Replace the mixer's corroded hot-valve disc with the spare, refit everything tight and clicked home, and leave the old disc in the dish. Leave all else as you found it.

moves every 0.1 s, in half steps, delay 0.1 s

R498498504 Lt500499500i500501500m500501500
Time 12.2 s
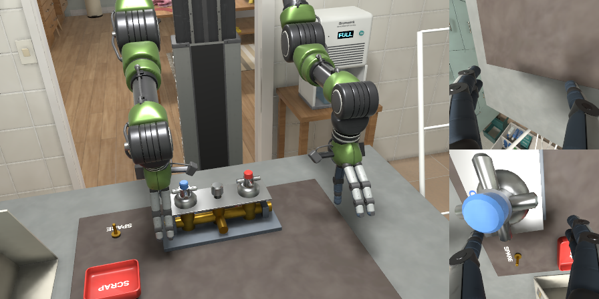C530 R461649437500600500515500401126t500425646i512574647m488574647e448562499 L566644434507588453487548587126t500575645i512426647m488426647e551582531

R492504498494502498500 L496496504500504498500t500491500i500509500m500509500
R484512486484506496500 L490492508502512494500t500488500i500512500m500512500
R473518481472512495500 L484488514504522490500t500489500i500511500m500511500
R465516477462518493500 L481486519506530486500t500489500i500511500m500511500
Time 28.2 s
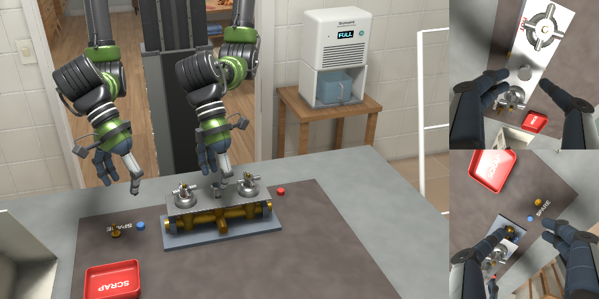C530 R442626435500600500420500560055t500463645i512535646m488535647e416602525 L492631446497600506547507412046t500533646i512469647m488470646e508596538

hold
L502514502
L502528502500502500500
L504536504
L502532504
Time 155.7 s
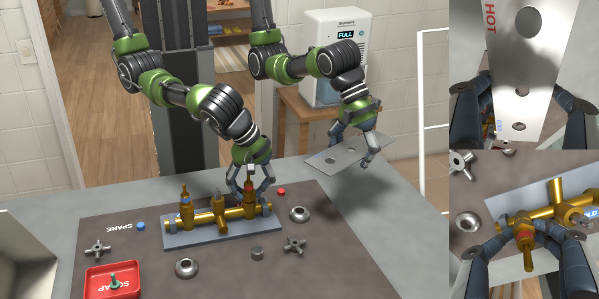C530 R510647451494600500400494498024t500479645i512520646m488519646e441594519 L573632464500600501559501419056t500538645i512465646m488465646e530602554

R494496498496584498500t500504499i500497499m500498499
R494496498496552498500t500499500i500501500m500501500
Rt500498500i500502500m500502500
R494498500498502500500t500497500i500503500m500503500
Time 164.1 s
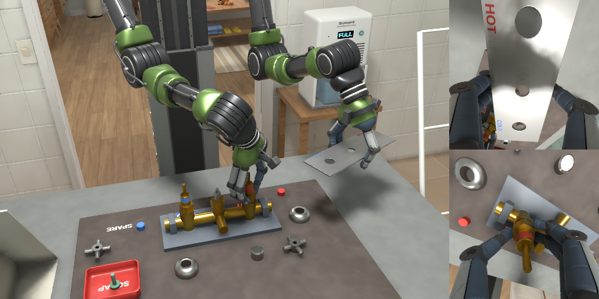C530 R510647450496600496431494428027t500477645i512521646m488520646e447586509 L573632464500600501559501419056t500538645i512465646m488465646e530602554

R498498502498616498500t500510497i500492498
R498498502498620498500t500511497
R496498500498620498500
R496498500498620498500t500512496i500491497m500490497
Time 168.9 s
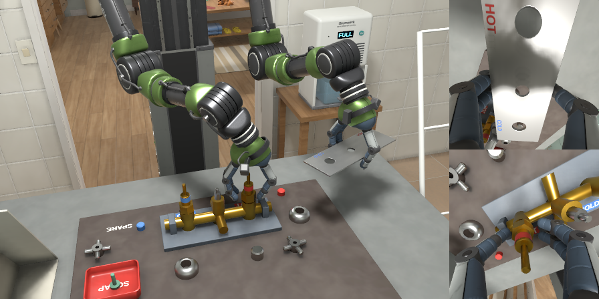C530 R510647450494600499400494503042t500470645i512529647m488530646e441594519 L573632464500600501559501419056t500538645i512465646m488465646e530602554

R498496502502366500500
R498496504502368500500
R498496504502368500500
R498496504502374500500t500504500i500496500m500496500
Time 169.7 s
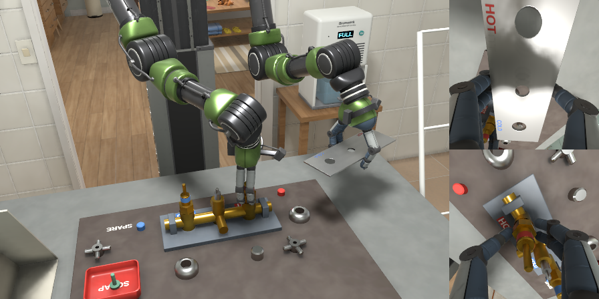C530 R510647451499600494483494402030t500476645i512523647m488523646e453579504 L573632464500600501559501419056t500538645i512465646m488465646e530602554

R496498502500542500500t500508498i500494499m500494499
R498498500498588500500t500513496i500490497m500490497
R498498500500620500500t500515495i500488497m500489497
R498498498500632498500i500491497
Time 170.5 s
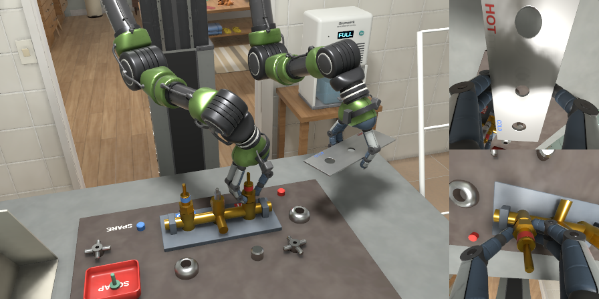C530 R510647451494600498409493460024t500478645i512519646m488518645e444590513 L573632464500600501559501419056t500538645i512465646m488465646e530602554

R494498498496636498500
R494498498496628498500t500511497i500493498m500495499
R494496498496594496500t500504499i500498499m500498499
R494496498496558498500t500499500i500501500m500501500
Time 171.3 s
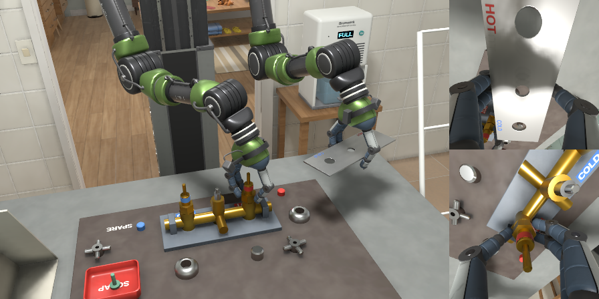C530 R510647450496600502420495560030t500474645i512521646m488520646e440596524 L572632464500600501559501419056t500538645i512465646m488465646e530602554

R498498502500382500500t500494500m500508501
R500498502500370500500t500497500
R500496502500368498500t500500501i500502500
R500496502502366498500t500501500
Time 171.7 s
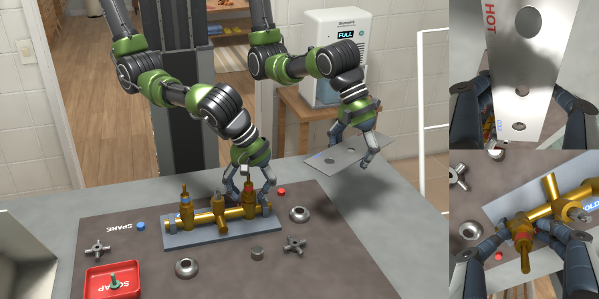C530 R510648450494600500401494513041t500469645i512527646m488528646e441594519 L572632464500600501559501419056t500538645i512465646m488465646e530602554

R498496502502366500500t500501500
R498496502502368500500
R498498504502368500500
R498496504502374500500t500504500i500497500m500496500
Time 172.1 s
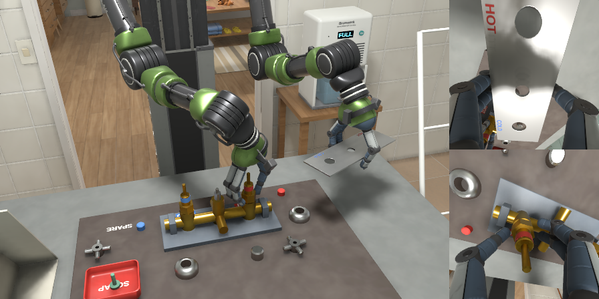C530 R510647450496600495430493429042t500470645i512529646m488529646e447587510 L573632464500600501559501419056t500538645i512465646m488465646e530602554

R498496504502406500500t500508500i500493500m500493500
R498496504502444500500t500504499i500498500m500497499
Rt500502500i500498500m500498500
R496498502500492500500t500499500i500496500m500496500
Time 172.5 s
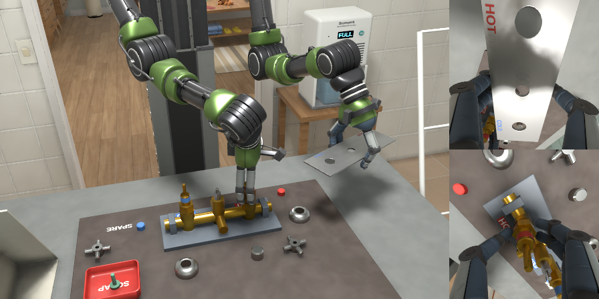C530 R510647451499600494483494402032t500475645i512524646m488524646e453579504 L573632464500600501559501419056t500538645i512465646m488465646e530603554

R496498502
Rt500499500m500496500
Rt500500501i500499500m500499500
R498498502500508500500t500506498i500497499m500497499
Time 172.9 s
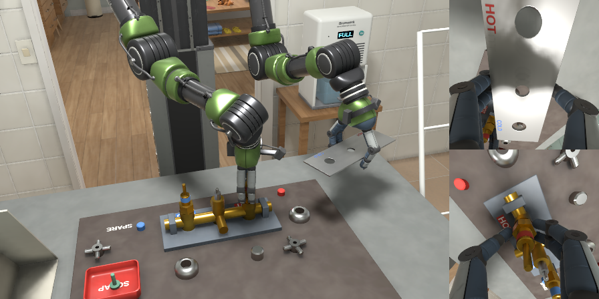C530 R510647451500600494487494401030t500474645i512521646m488521646e454579503 L573632464500600501559501419056t500538645i512465646m488465646e530603554

R498498502498544500500t500513497i500493498m500492498
R498498502498588500500t500516495i500489497m500489497
R498498500498618500500t500512496i500492498m500492498
R498498500500630498500t500513496i500491498m500492498
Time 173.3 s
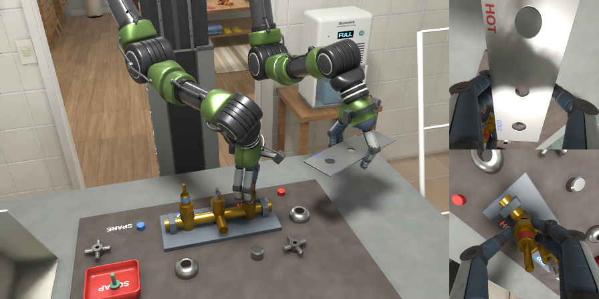C530 R510647451497600494456493410025t500477645i512519646m488518646e451582505 L573632464500600501559501419056t500538645i512465646m488465646e530603554

R498498498500634496500t500514495i500491497m500492497
R498498498500634496500
R496498498498634498500
R496498498498634498500
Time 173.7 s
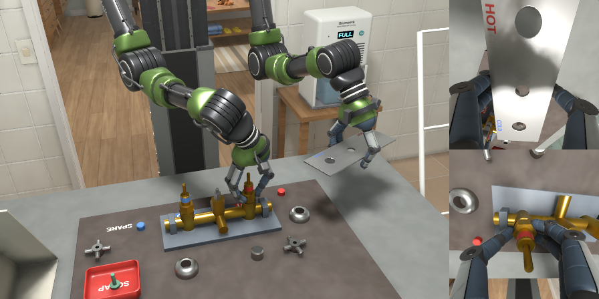C530 R510648451494600498405494470024t500477645i512519646m488518646e444590514 L573632464500600501559501419056t500538645i512465646m488465646e530602554

R496498498498634498500
R496498498498628498500t500510497i500493498m500494498
R496498498496594498500t500504499i500498499m500498499
R496498500496558498500t500499500i500501500m500501500
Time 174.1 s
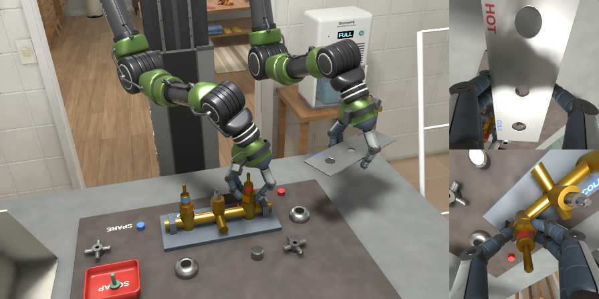C530 R510648451494600503408494538024t500477645i512519646m488518646e441595522 L573632464500600501559501419056t500538645i512465646m488465646e530602554

Rt500498500i500502500m500502500
R494498500498502500500t500497500i500503500m500503500
R496498500500460502500t500496500i500504500m500504500
R496498502500418502500t500494500i500507500m500509500
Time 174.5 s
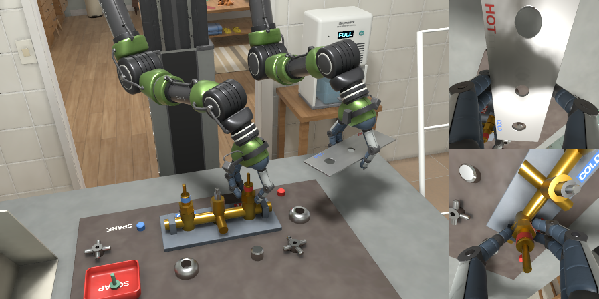C530 R510647450496600503419495558031t500473645i512522646m488521646e440596524 L573632464500600501559501419056t500538645i512465646m488465646e530602554

R498498502500390500500
R498498504500378500500t500499501i500505501m500506501
R500496502500376498500
R500498502500374498500t500501500
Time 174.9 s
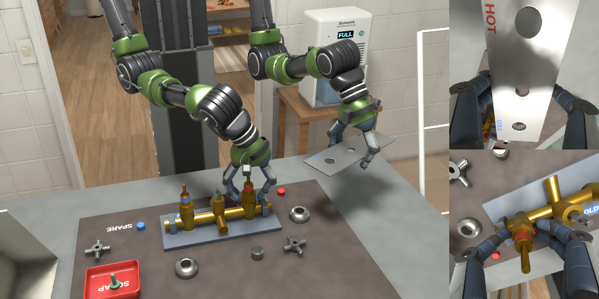C530 R510648450493600499400493497042t500469645i512528646m488528646e441594519 L573632464500600501559501419056t500538645i512465646m488465646e530602554

R498496502502376498500
R498496502502382500500t500505500i500496500m500496500
R498496502502412500500t500511500i500495500m500489500
R500498504502446500500t500510500i500495500m500495500
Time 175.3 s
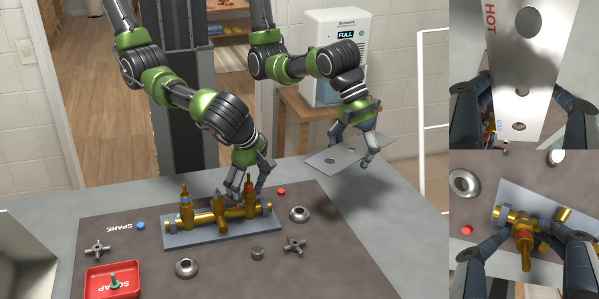C530 R510648450496600495428494431038t500472646i512527647m488528647e446588511 L573632464500600501559501419056t500538645i512465646m488465646e530602554

R498498504500476500500t500505500i500495500m500494500
R496498502500498500500t500499500i500495500m500496500
R496498500500540500500t500502499i500499499m500498499
R496498500500582500500t500508497i500496498m500495498
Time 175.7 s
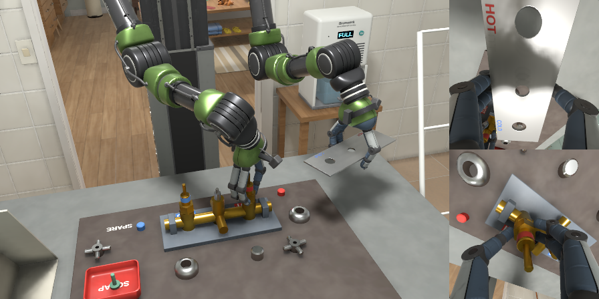C530 R510647450497600495438494421029t500476646i512522647m488521647e448585508 L573632464500600501559501419056t500538645i512465646m488465646e530603554

R498498502500612500500t500515495i500493498m500492497
R498498500498622498500t500518494i500490497m500490497
R498498500498626498500
R496498498498626498500
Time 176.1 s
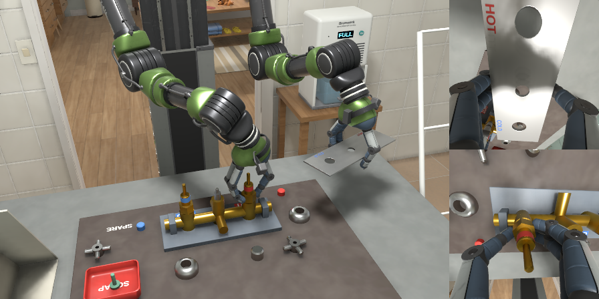C530 R510648451494600499403494475024t500479645i512521646m488519646e444591514 L573632464500600501559501419056t500538645i512465646m488465646e530603554

R496498498498626498500
R494496498498620498500t500512496i500493498m500495498
R494496498496590498500t500504499i500498500m500498500
R494496498496554498500t500499500i500501500m500501500
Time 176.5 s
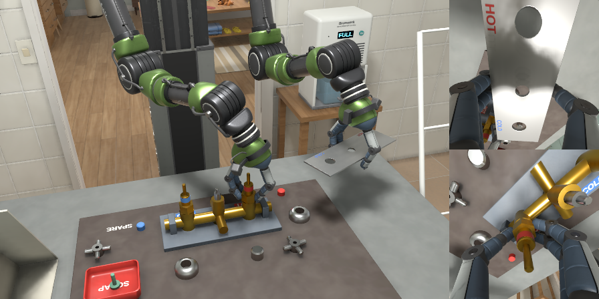C530 R511648451495600503412494547024t500478645i512521646m488519646e441596522 L573632464500600501559501419056t500538645i512465646m488465646e530602554

R494498500496524500500t500498500i500502500m500502500
R494498500t500497500i500503500m500503500
Rt500497500i500505500m500504500
Rt500494500i500506500m500509500
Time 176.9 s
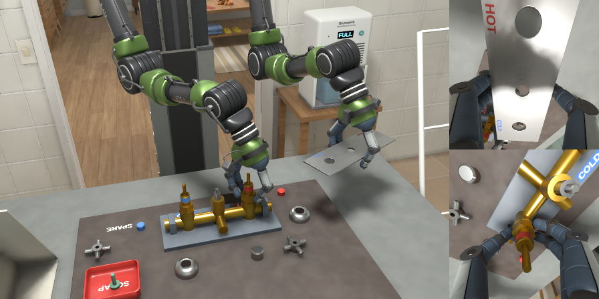C530 R510648450496600502421495561030t500475646i512523646m488521646e440596524 L572632464500600501559501419056t500538645i512465646m488465646e530602554

R498498500500500500500t500494499m500508500
Rt500496500m500505500
R498498502500492500500t500499500
R498498504500456500500i500501500
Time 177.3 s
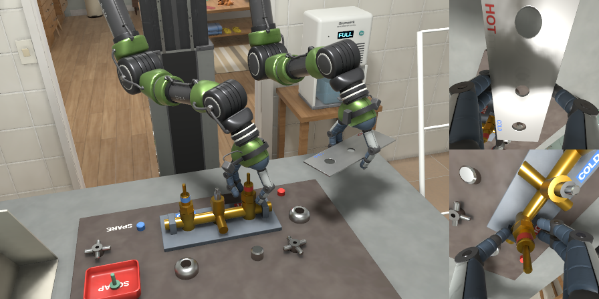C530 R510647450496600502421495560042t500469645i512528646m488529646e440596524 L573632464500600501559501419056t500538645i512465646m488465646e530602554

R496498504500412500500
R496498502500382500500
R498498502500370500500
R500498502500368500500
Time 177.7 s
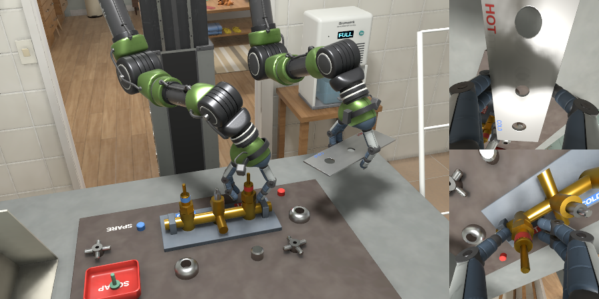C530 R510648450494600500401494513042t500470645i512529646m488529646e440595521 L573632464500600501559501419056t500538645i512465646m488465646e530602554

R500498502502366500500
R500498502502366500500
R498496502502366500500
R498496504502368500500
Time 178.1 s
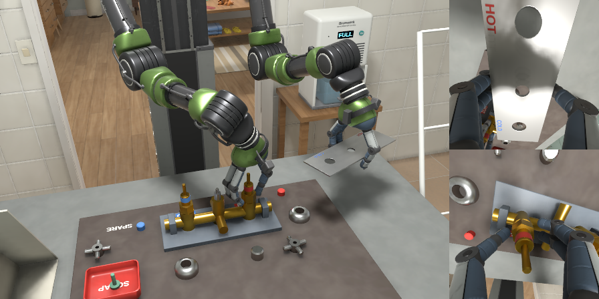C530 R510648450495600495423493437042t500470645i512529646m488529646e445589512 L573632464500600501559501419056t500538645i512465646m488465646e530602554

R498496504502374500500t500504500i500497500m500497500
R498496504502406500500t500511500i500490500m500490500
R498496504502444500500t500504499i500498500m500497500
R498496504502476500500t500502500i500499500m500498500
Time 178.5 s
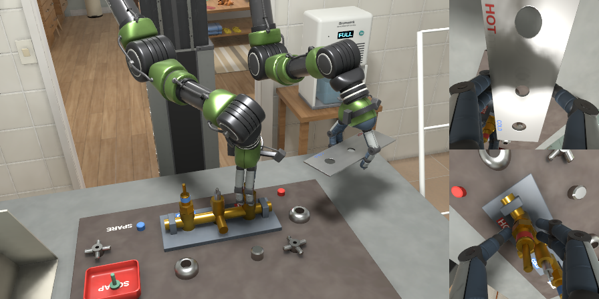C530 R510648450499600494481494402031t500475646i512524646m488524646e452580504 L573632464500600501559501419056t500538645i512465646m488465646e530602554

R498496502500500500500i500496500m500496500
R496498502500544500500t500499500i500496500
R496500500500588500500
R498500500500618500500t500502500m500499500
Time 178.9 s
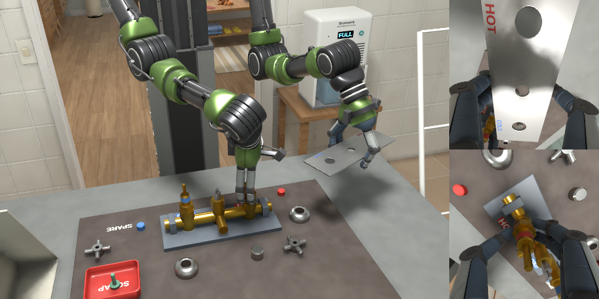C530 R510648451498600494472494404029t500475645i512521646m488521646e453580504 L573632464500600501559501419056t500538645i512465646m488465646e530602554

R498498502500630498500t500509498i500496499m500496499
R498498502500632498500t500516495i500492497m500492497
R498498502500634498500t500516495i500490497m500490497
R498498502498634498500t500515495i500490497m500489496
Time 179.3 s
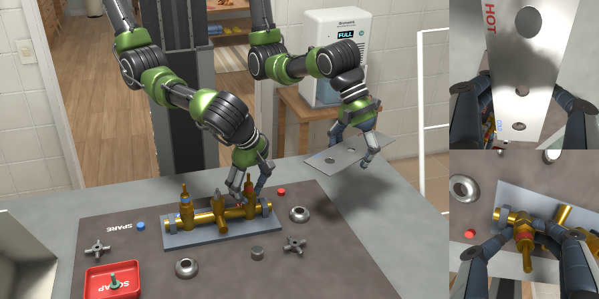C530 R510648450495600497418494443026t500477645i512520646m488519646e446588511 L573632464500600501559501419056t500538645i512465646m488465646e530603554

R496498502498634498500
R496498502498632498500
R496498500498626498500t500511497i500493498m500492498
R498498500496594498500t500504499i500498499m500497499
